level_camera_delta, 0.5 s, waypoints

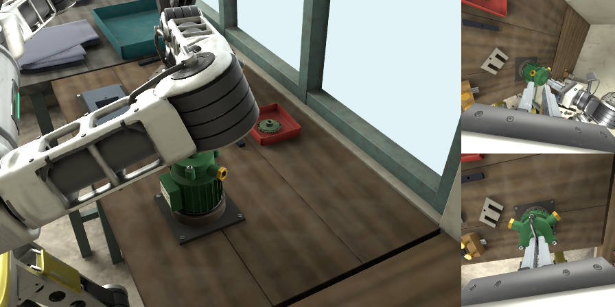R -83 497 703, 0 100 0, 50 0 -86, 5. L -92 409 904, 24 71 -67, 24 -71 -66, 18. Base. Camera 679, -2 60 80, 100 3 0

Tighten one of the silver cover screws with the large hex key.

R493501524501560500495 L500500501 B500500500
